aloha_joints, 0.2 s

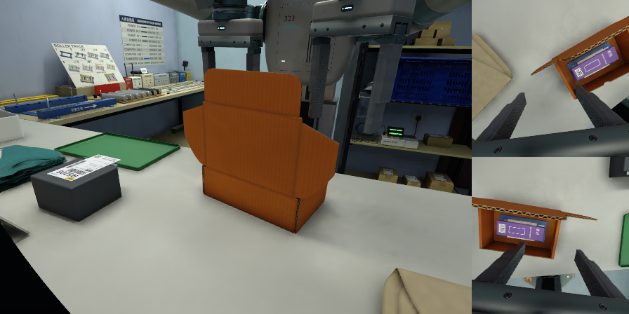R joints 103 25 -100 103 -76 84 -91, 562 -69 203, -7 1 -100, -22 -97 1, 96. L joints 105 31 -103 93 103 -85 25, 642 161 218, -1 1 -100, -57 -82 0, 96. Torso joints 695. Base. Camera 1093 171 311, -86 -36 -37, -40 92 2
[1.836, 0.539, -1.796, 1.618, 1.795, -1.489, 0.437, 0.75, 1.799, 0.431, -1.743, 1.790, -1.320, 1.463, -1.593, 0.75, 0.695, 0.000, 0.000, 0.000]

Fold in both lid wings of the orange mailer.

[1.819, 0.403, -1.782, 1.434, 1.828, -1.555, 0.306, 0.75, 1.787, 0.439, -1.704, 1.654, -1.314, 1.552, -2.068, 0.75, 0.695, 0.000, 0.000, 0.000]
